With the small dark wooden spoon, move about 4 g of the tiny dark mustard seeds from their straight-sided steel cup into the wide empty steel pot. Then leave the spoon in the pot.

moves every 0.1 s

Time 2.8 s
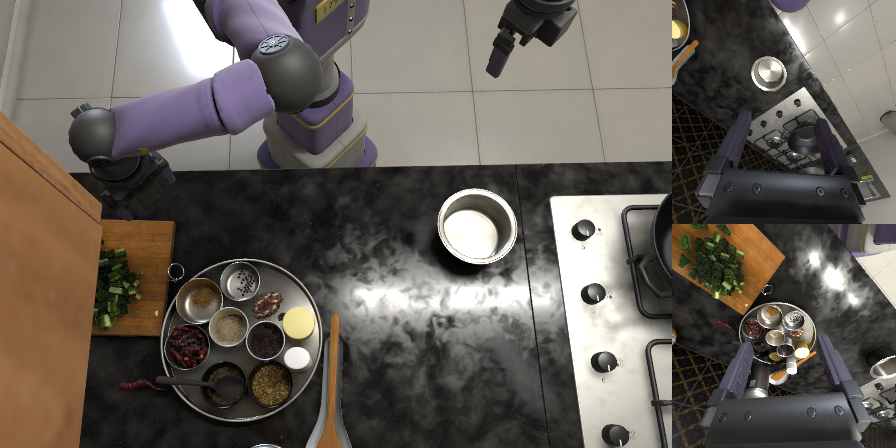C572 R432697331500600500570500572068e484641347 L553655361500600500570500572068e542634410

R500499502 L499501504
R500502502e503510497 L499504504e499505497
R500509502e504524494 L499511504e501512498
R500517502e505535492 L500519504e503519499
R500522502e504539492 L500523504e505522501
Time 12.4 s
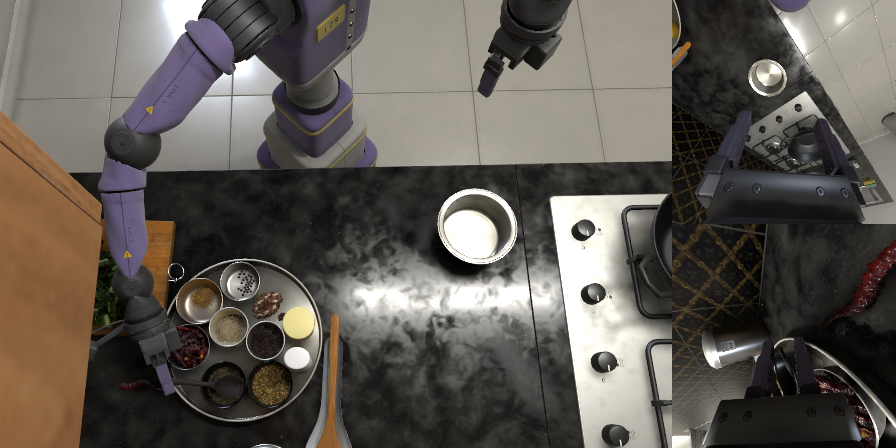C572 R430754266524549416464585539021e422704356 L553666361500600500570500572068e544645411

hold
hold
R500498503500500500497
R500498503500500500496
hold
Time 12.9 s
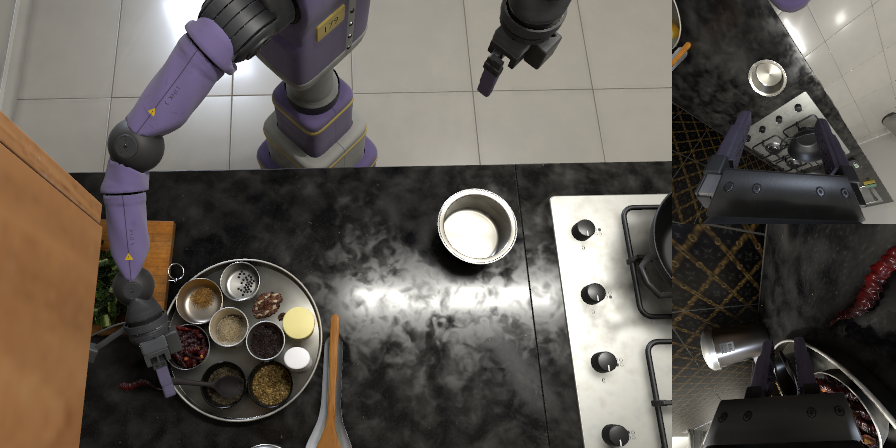C572 R430754266524550416464584540017e423704356 L553666361500600500570500572068e544645411

R501498503500500500497
hold
R500497504500500500497
hold
R500498503500500500497
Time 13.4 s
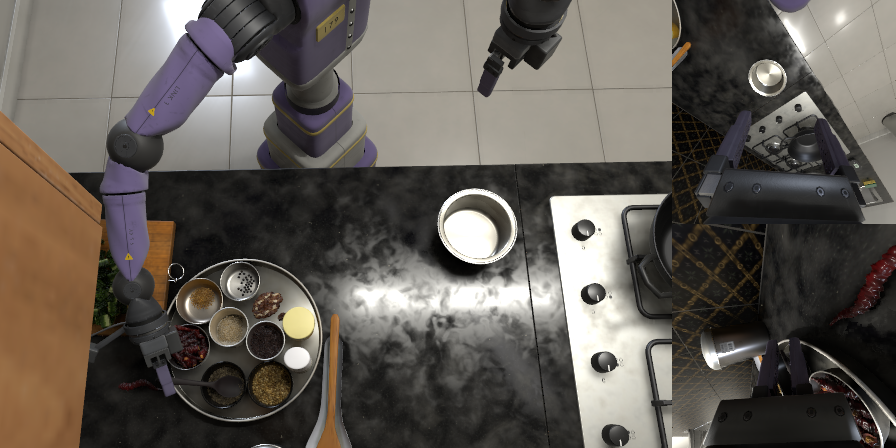C572 R430754266524550417464584540011e422704356 L553666361500600500570500572068e544645411

hold
R501498504500500500497
R501498504
hold
hold
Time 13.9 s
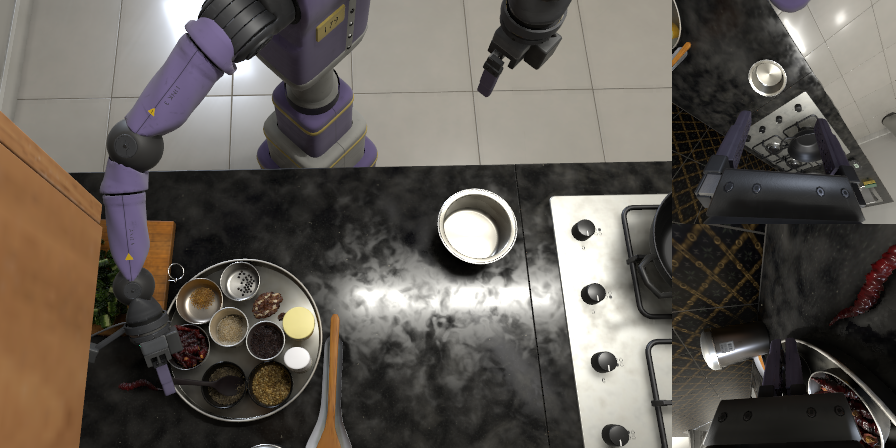C572 R430754266524550417464584540003e422704356 L553666361500600500570500572068e544645411

hold
R500498503499500500508
hold
R500498503500500500500
hold
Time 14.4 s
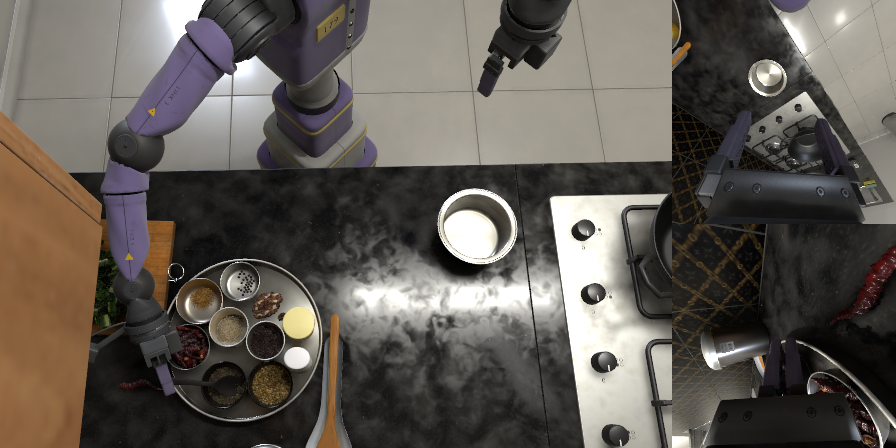C572 R430754266524549416464584540004e423704356 L553666361500600500570500572068e544645411

R500492504500500503490
R501481505499501508500
R503477505498501510500
R505479505498500509500
R504481505498500508500
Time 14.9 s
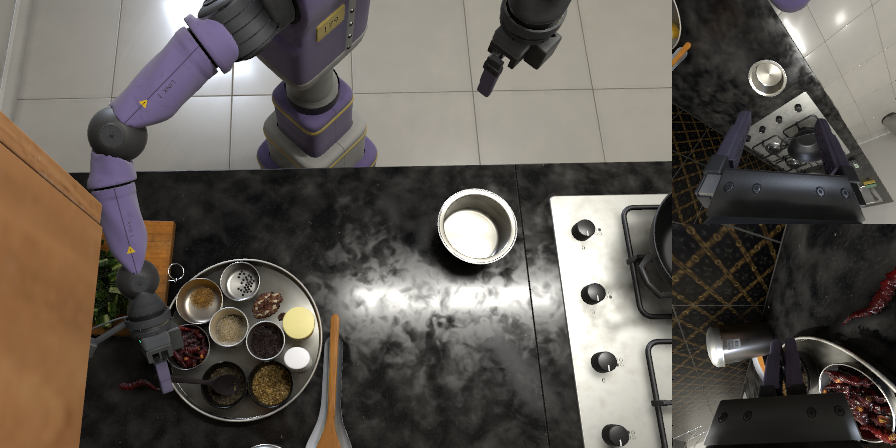C572 R431746267517551415453580538003e418694356 L553666361500600500570500572068e544645411

R505482504498500508500e497485500
R505483505499500508500e496494503
R507478508499501511500e493498508
R511470510498501516500e493500509
R514468513498502518500e495503508
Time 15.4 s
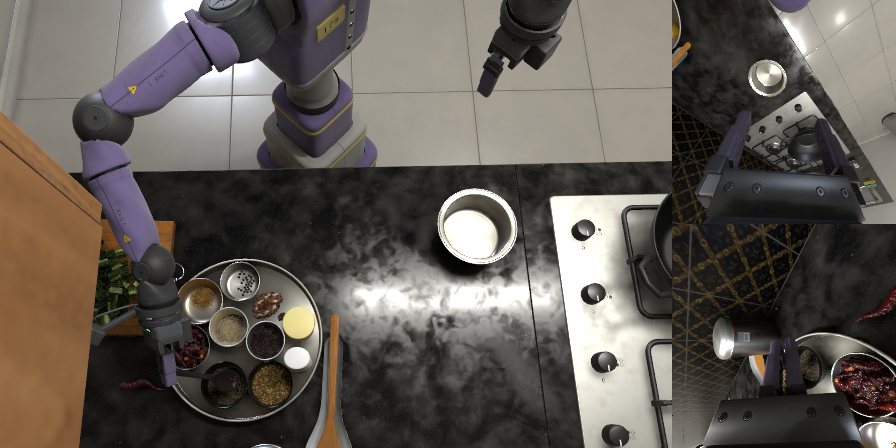C572 R435735269505551414438569537003e414690360 L553666361500600500570500572068e544645411

R516469516498503518500e498505504
R520473521498505517500e501508501
R524478528498507516500e505512497
R527484534498509514500e508512493
R527491537498510511500e512506486
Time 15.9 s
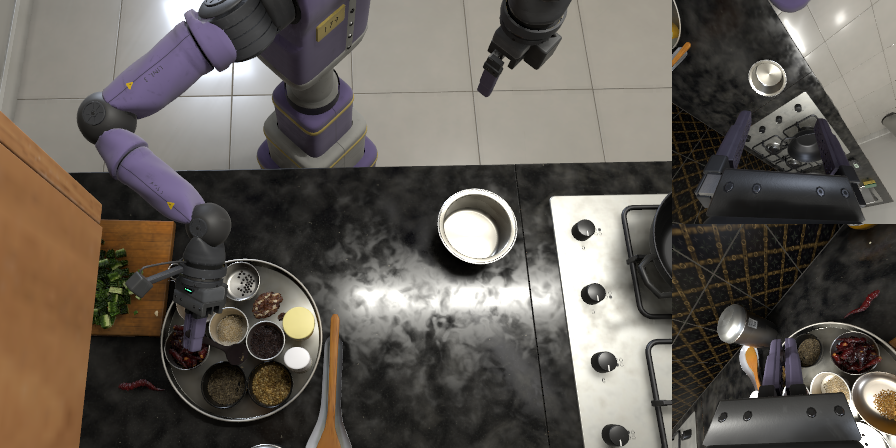C572 R446723282480547414424548544003e415696362 L553666361500600500570500572068e544645411

R522498532499509507500
R515502523499506505500
R508502512499503503500
hold
R500499502
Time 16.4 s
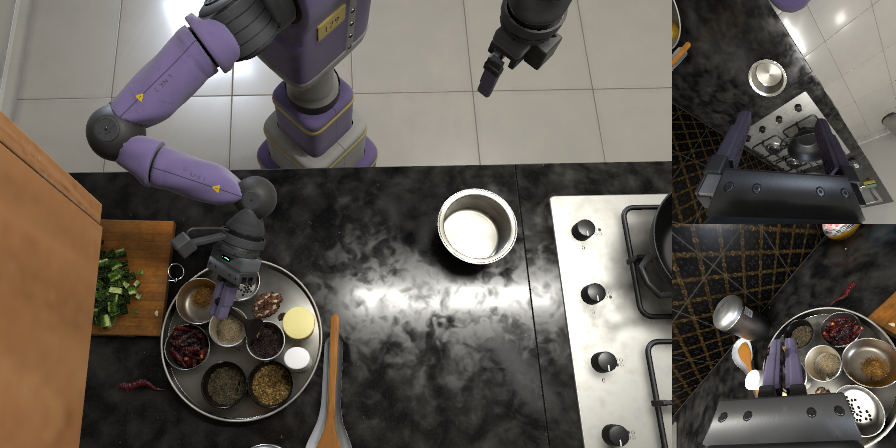C572 R454723292468543416425542550003e418693356 L553666361500600500570500572068e544645411

hold
hold
hold
hold
hold
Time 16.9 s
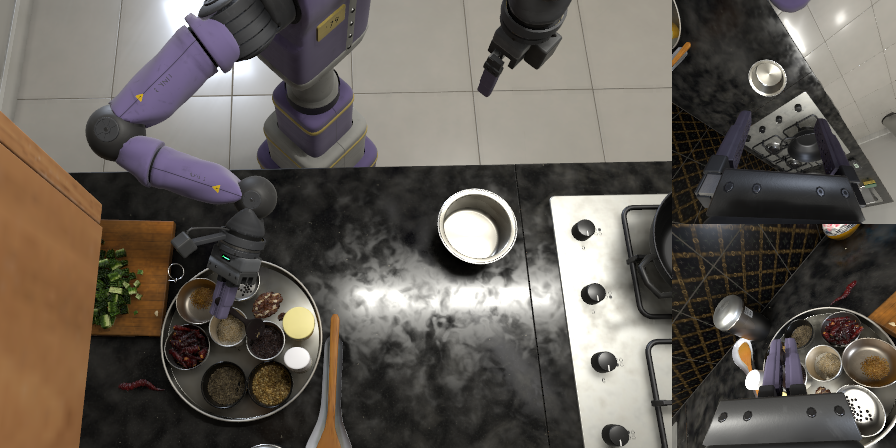C572 R454723292468543416425542550003e419693356 L553666361500600500570500572068e544645411

hold
hold
hold
hold
hold
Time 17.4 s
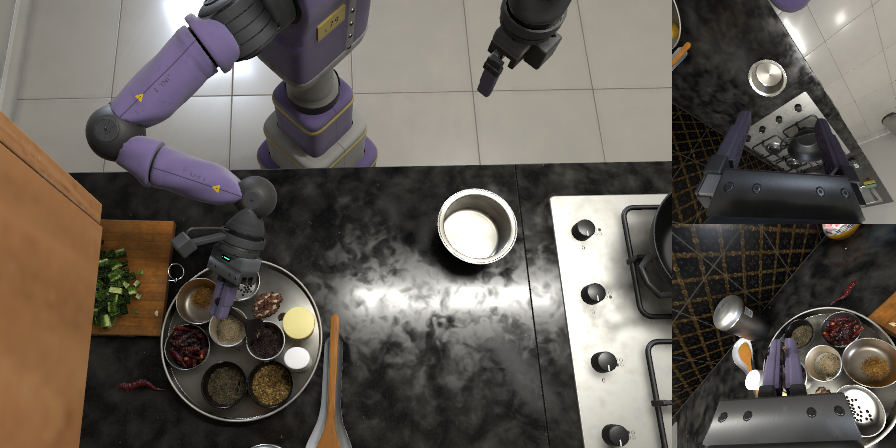C572 R454723292468543416425542550003e418693356 L553666361500600500570500572068e544645411

hold
hold
hold
hold
hold
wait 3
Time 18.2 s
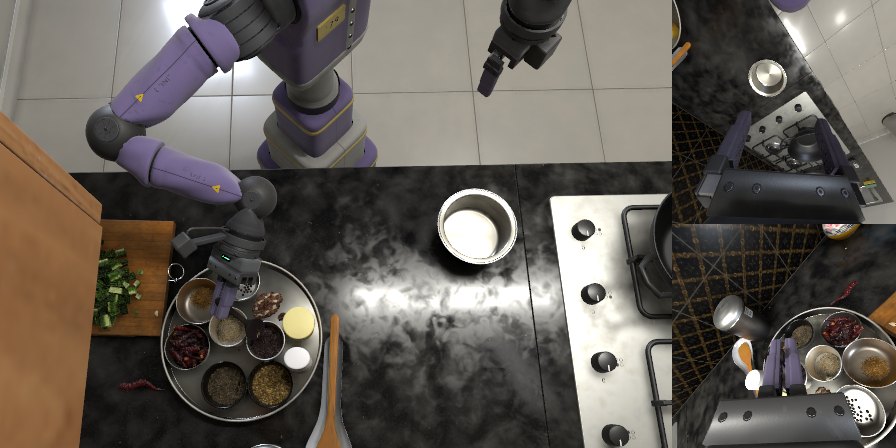C572 R454723292468543416425542550003e419693356 L553666361500600500570500572068e544645411

Re502506500
R499499502500501500500e502515503
Re503518504
Re503520506
Re505523507
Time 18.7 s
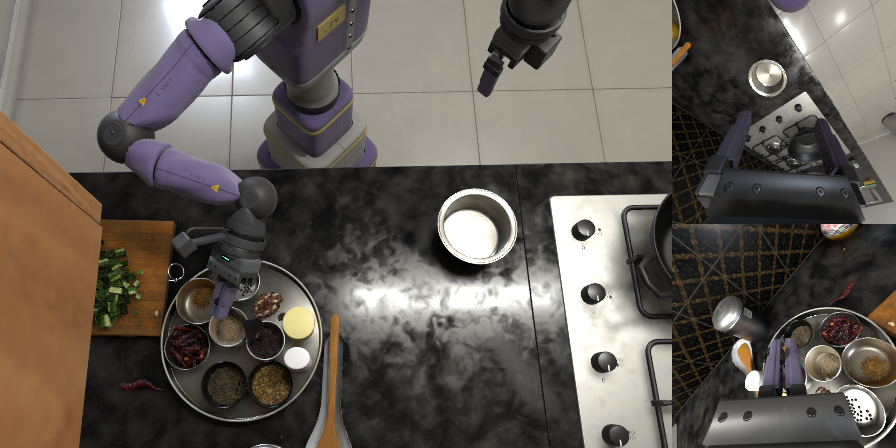C572 R454723292467543416425542551003e419701358 L553666361500600500570500572068e544645411

R500505501e506519505
R501515499499500502500e508511499
R502522499499501502500
R501524501
R500521502
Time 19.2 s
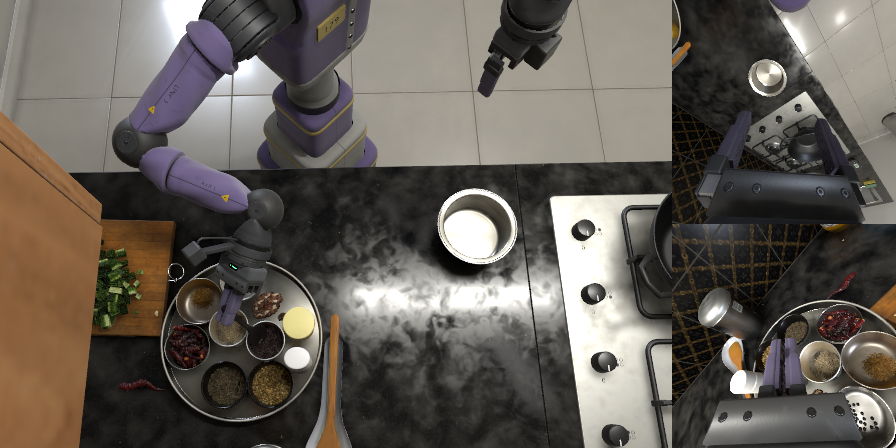C572 R454733291465542416425541552003e422708359 L553666361500600500570500572068e544645411

R498517503499500498500
R498514503496500494500
R497511504493500489500
R496510505491500487500
R496510504490500486500
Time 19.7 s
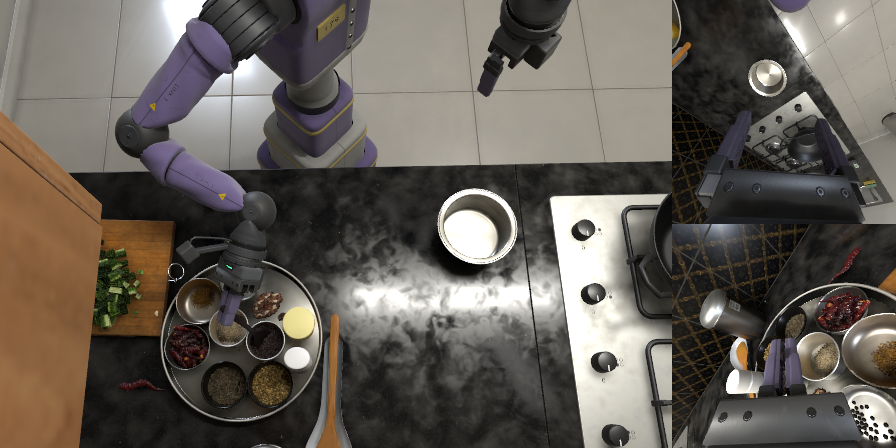C572 R453740292472537411434559546003e421713366 L553666362500600500570500572068e544645411

R498512503490499486500
R499512502491500486500
R497510504491500486500
R493505506490500485500
R491502508489500484500
